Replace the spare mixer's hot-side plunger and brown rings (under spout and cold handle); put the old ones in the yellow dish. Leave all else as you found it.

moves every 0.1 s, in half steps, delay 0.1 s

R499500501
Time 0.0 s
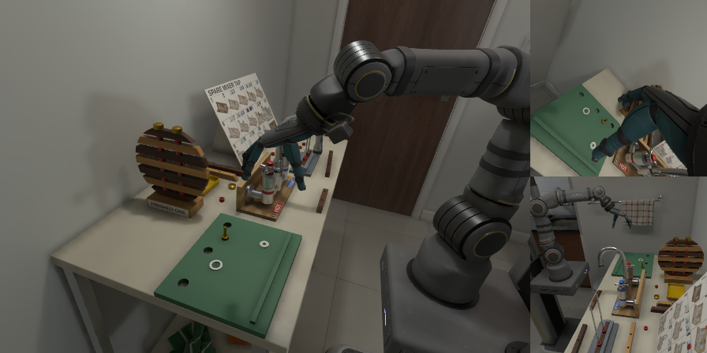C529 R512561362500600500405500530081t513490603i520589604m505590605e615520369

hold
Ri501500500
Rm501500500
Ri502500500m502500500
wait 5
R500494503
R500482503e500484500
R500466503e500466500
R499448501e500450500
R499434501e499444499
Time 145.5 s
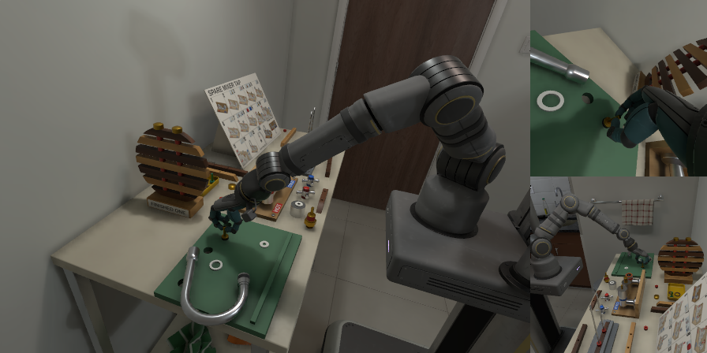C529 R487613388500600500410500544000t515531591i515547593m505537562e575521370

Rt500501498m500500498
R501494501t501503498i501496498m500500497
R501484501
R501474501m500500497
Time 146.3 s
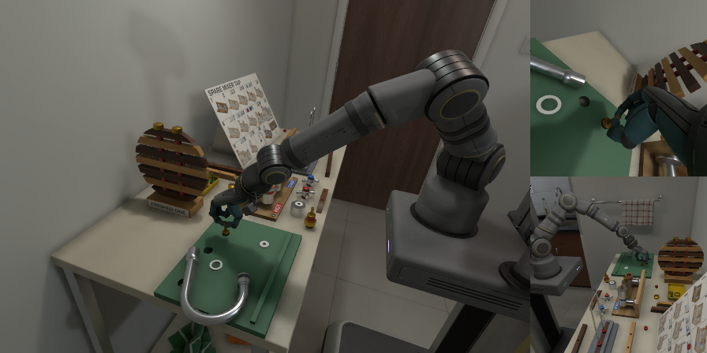C529 R487609388500600500410500544000t515530590i516546592m505537558e577519371

hold
Rt500503499
hold
R500494503
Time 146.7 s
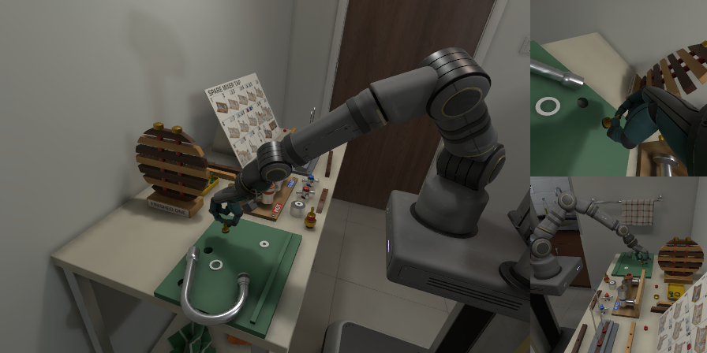C529 R487608388500600500410500544000t515530590i516546592m505537557e577518371

R503466508
R511436518
R529422543500508500500
R545424569499518499500
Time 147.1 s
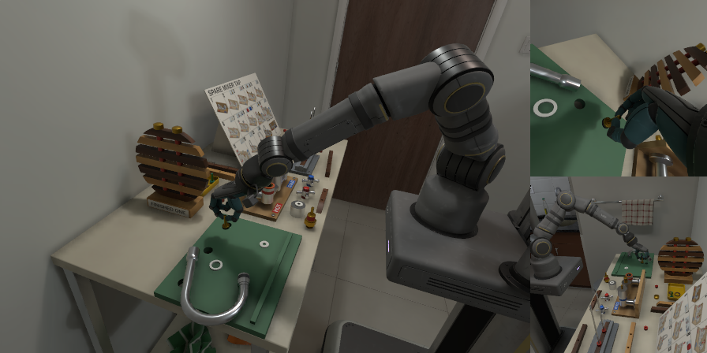C529 R488604389500600500410500544000t515530590i516546592m505537557e579516372

R560444591499526499500
R568462603499528499500
R573476610500528500500
R574480611500528500500
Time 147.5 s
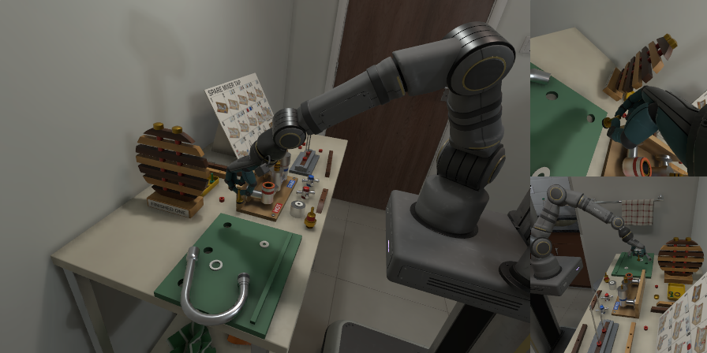C529 R496593402500600499416500554000t515530590i516546592m505537557e587508376

R574484611501530499500
R571488606501528499500
R556510584501522499500
R536530558
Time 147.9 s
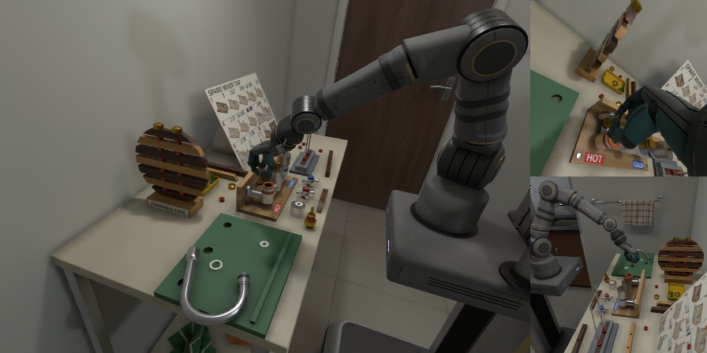C529 R508591420500600500426500567000t515530590i516546592m505537557e592504380

R518534530
R506524514m500500499
R503512506500502500500
hold
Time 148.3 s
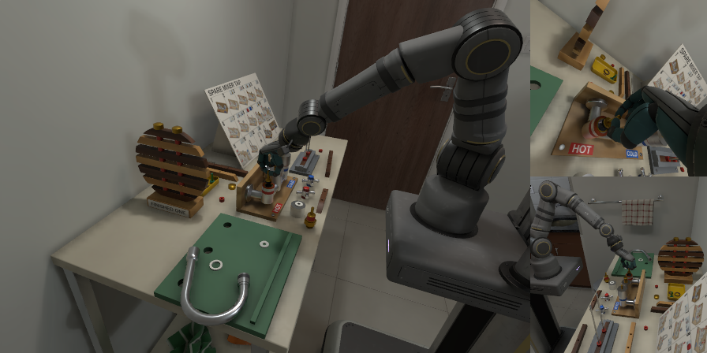C529 R513595427500600500430500571000t515530590i516546592m506537557e591504381

hold
hold
R499502499
R499506499
R499510499
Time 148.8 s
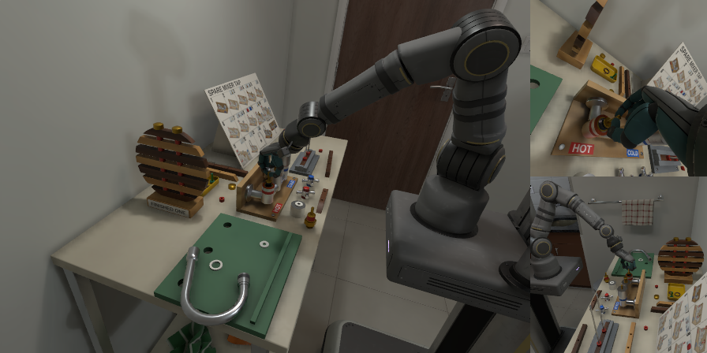C529 R513596427500600500430500572000t515530590i516546592m506537556e591505381

R500512500
R500512500
R500510500
R500508500
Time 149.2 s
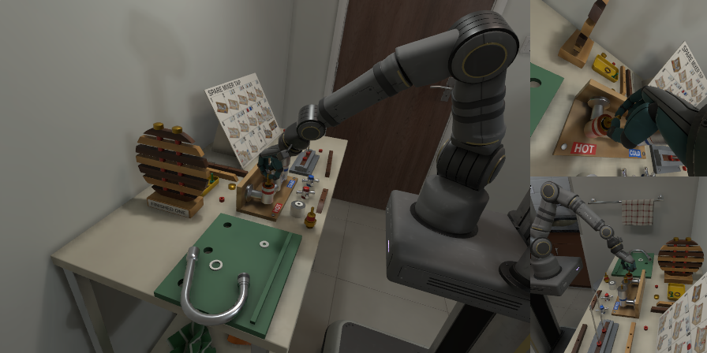C529 R513598426500600500430500572000t515530590i516546592m506537556e589505380

hold
R500502503
hold
hold
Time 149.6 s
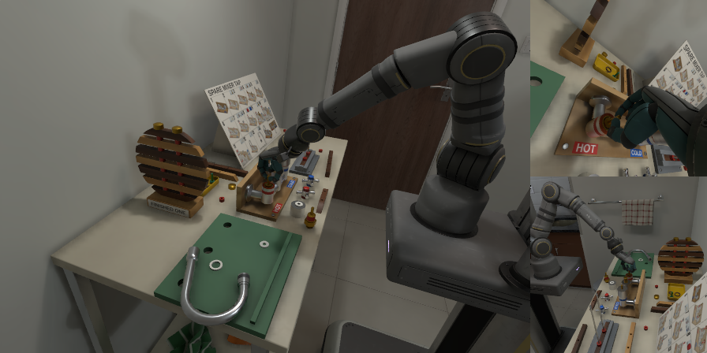C529 R513598426500600500430500572000t515530590i516546592m506537556e589506380

hold
R500508500
R500516500
R501524501
R500522503
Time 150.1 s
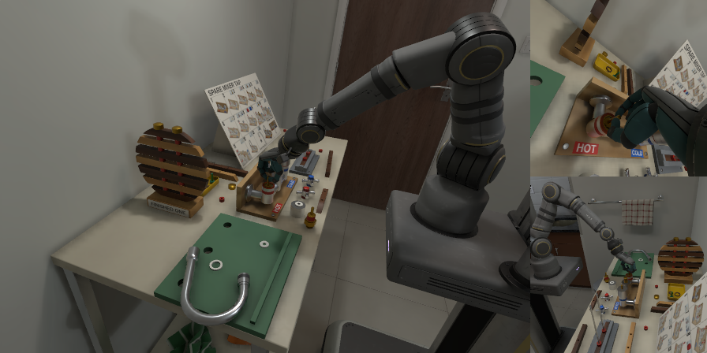C529 R512599426500600500430500572000t515530590i516546592m506537556e588506380

R500516503
hold
hold
hold
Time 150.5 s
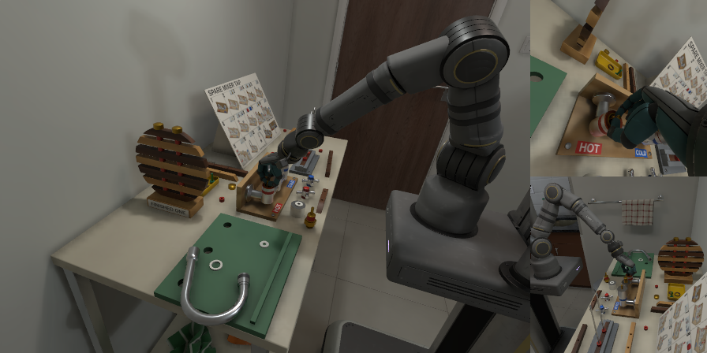C529 R512603426500600500430500572000t515530590i516546592m506537556e587507380

hold
Rt500502500i500499500
Rt499500500i500499500
Rt500499500i500501500
Rt500498499i500502499
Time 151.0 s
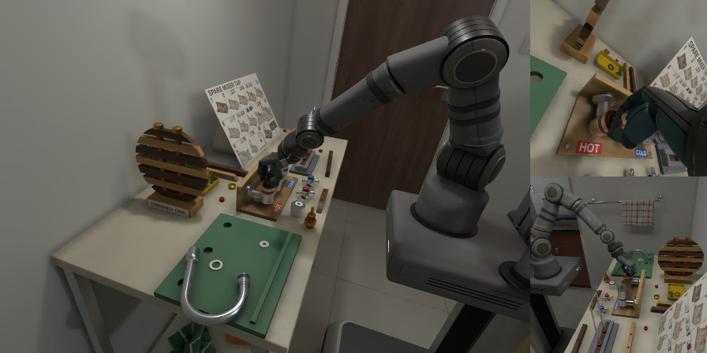C529 R513603427500600500430500572000t514530591i515547592m506537556e587507380

Rt501497499i500503499
Rt500497500
Rt500492500i499509500m500500502
Rt499488501i498514500m500500504
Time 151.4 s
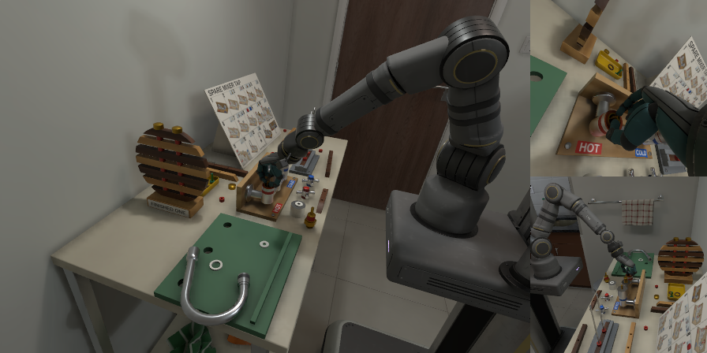C529 R513603427500600500430500572006t515526590i515551591m506537557e587507380

Rt499489501m500500505
hold
hold
Rm500500501
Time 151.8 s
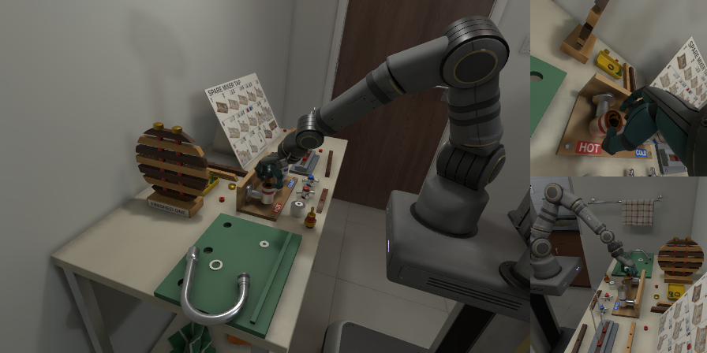C529 R513603427500600500430500572023t514515591i513563591m506537562e587507380

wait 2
R500480500
R500446500
R492424485497500503500
R481426456493500507500
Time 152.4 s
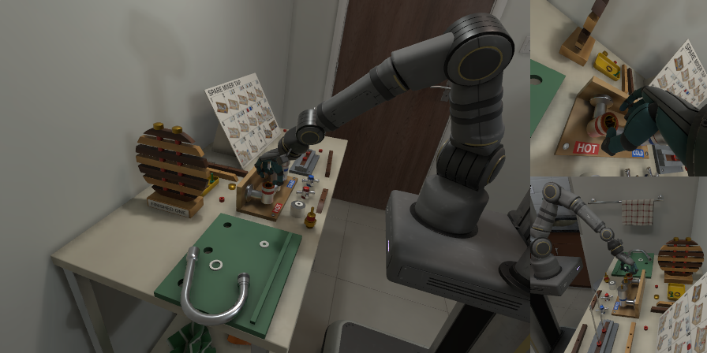C529 R512598426500600500430500572023t514515591i513563591m506537562e588506380

R466450422486500512500
R455478396484502515500
R448498379481502518500
R446508372481502521500
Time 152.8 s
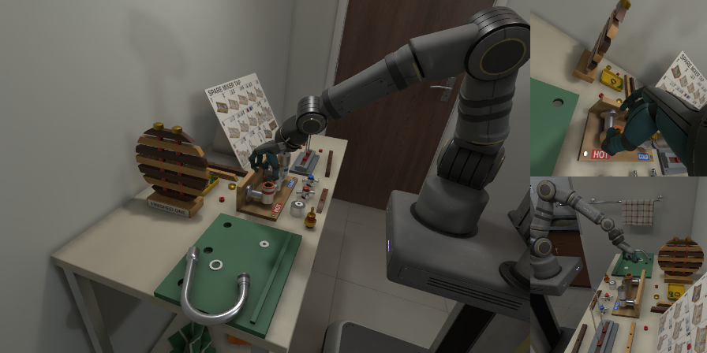C529 R507590414493600493431500572023t514515591i513563591m506537562e594503379

R445514371481502521500
R446514372480502522500
R446518372478502524500
R448524373474502525500
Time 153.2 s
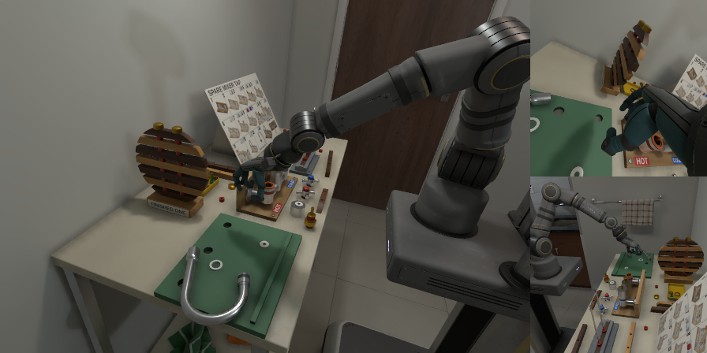C529 R496593389480596481432500573023t514515591i513563591m506537562e592508369

R451542382477502522500
R456568397484500518500
R467590424491500510500
R480598451
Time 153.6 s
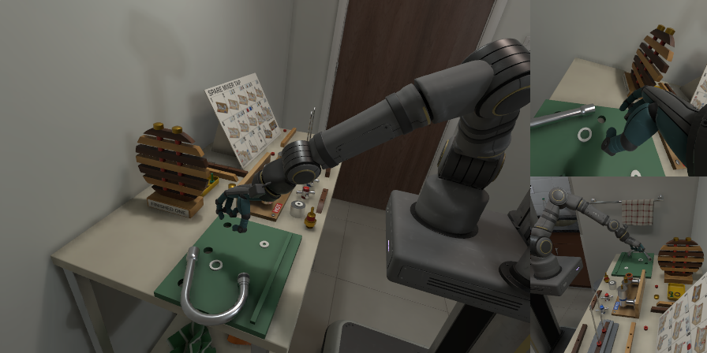C529 R489600372471592472432500573023t514515591i513563591m506537562e589514362

R491584478
R497554494
R500526500
R500510503
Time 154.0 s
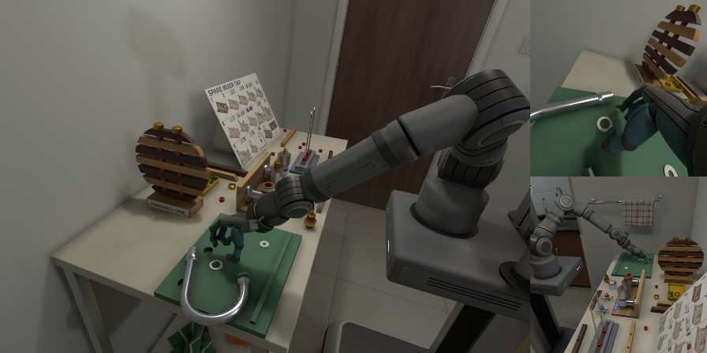C529 R487612368469591471432500573023t514515591i513563591m506537562e584524356

hold
hold
hold
R488512492
R479526484
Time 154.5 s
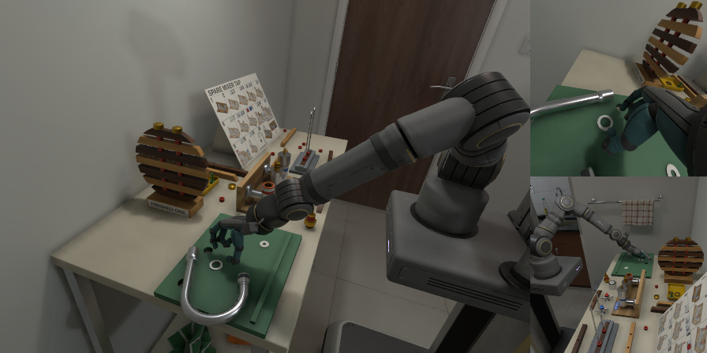C529 R487613368469591471432500573023t514515591i513563591m506537562e583525356

R481536485
R488534492
hold
hold
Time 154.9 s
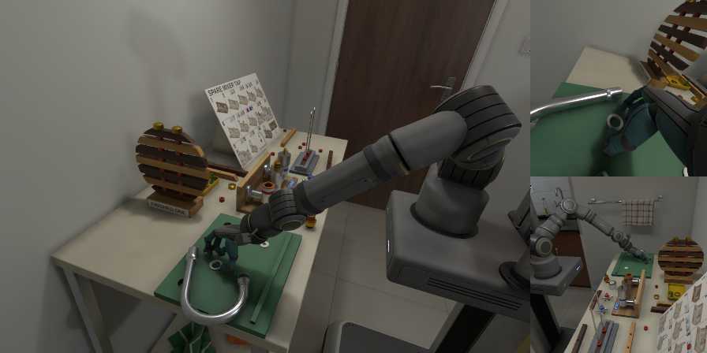C529 R485619365469591471432500573023t514515591i513563591m506537562e580530354

R499502501
hold
Rt500500499
hold
Rt500506500i500495500
Rt500504500
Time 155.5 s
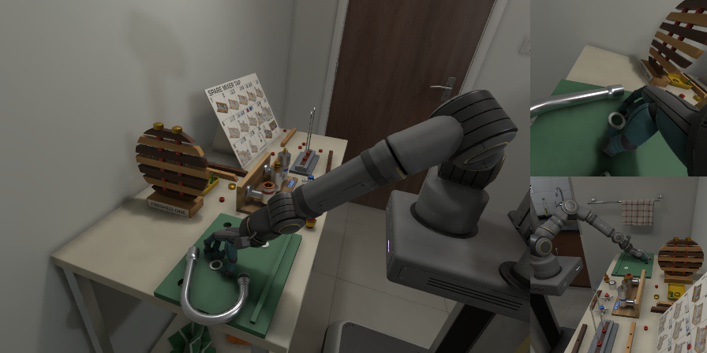C529 R484619365469591471432500573021t514516590i514562591m506537562e580530354

hold
Rt500502500i500495500
Rt500502500i500495500
Rt501502500i501495500
